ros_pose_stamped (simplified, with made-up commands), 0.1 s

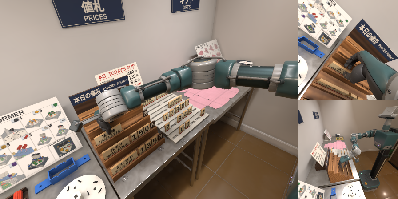R 596 199 130, 12 -4 -99, 99 -1 12, 14, tips 15 33 124, 24 61 126, 7 62 126, -10 39 63, -22 39 57. Base. Camera 152 292 519, 68 -49 -54, -63 -77 -9
pose: {position: {x: 0.5962, y: 0.1991, z: 0.1305}, orientation: {x: 0.709, y: 0.702, z: 0.030, w: 0.055}}
gripper: {position: 0.0136}
thumb: {thumb_x: 0.0149, thumb_y: 0.0329, thumb_z: 0.1241}
index: {index_x: 0.0240, index_y: 0.0612, index_z: 0.1258}
middle: {middle_x: 0.0066, middle_y: 0.0617, middle_z: 0.1257}
ring: {ring_x: -0.0099, ring_y: 0.0393, ring_z: 0.0633}
little: {little_x: -0.0216, little_y: 0.0389, little_z: 0.0570}
base: {forward: 0.0000, left: 0.0000, turn_left: 0.000}

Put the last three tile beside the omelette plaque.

pose: {position: {x: 0.5941, y: 0.1851, z: 0.1457}, orientation: {x: 0.709, y: 0.702, z: 0.029, w: 0.054}}
gripper: {position: 0.0165}
thumb: {thumb_x: 0.0149, thumb_y: 0.0303, thumb_z: 0.1241}
index: {index_x: 0.0240, index_y: 0.0633, index_z: 0.1253}
middle: {middle_x: 0.0066, middle_y: 0.0638, middle_z: 0.1251}
ring: {ring_x: -0.0100, ring_y: 0.0395, ring_z: 0.0643}
little: {little_x: -0.0209, little_y: 0.0386, little_z: 0.0591}
base: {forward: 0.0001, left: -0.0002, turn_left: -0.001}
